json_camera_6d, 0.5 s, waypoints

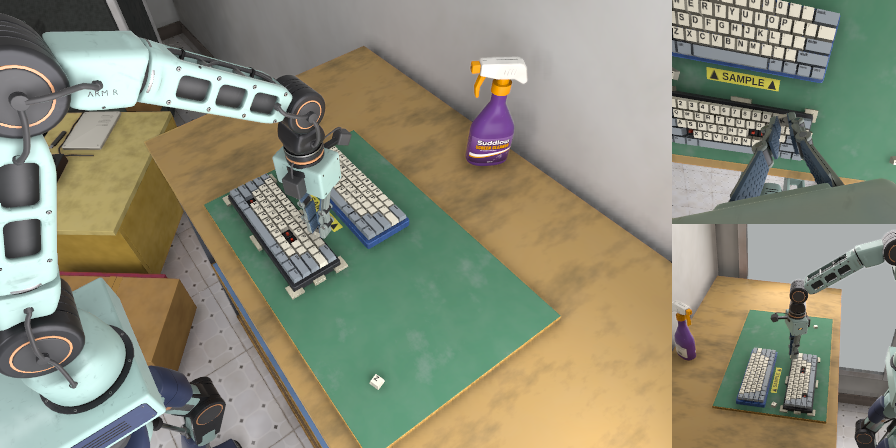R -33 1 909, 9 62 78, 85 36 -39, 16. Base. Camera 1754, -8 -63 -77
{"arm": {"position": [-0.033, 0.001, 0.909], "rotation": [0.523, -0.693, 0.496, 0.848, 0.360, -0.389], "gripper": 0.016}, "base": [0.000, 0.000, 0.000]}

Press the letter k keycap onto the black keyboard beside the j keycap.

{"arm": {"position": [-0.102, -0.004, 0.933], "rotation": [0.830, -0.473, 0.294, 0.551, 0.620, -0.559], "gripper": 0.015}, "base": [0.000, 0.000, 0.000]}
